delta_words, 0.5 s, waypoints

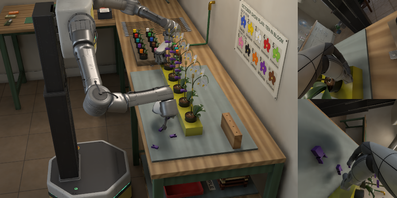R 72 1121 1578, 44 71 56, -79 0 62, 14, tips 16 30 122, 18 72 124, 7 47 80, -11 44 71. L 67 1099 2086, 14 98 -15, 78 -1 63, 0, tips 19 -46 120, 20 -55 121, 7 -49 67, -11 -47 60. Base. Camera 1163, -1 54 84, 100 2 0

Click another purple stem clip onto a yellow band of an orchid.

R right 1 down 13 near 1 cw 1 open 1t500500500i500500500m500501499r500500500 L down 9 away 1 tipaway 0t503473487i505523485m500501501r500500500 B500500500
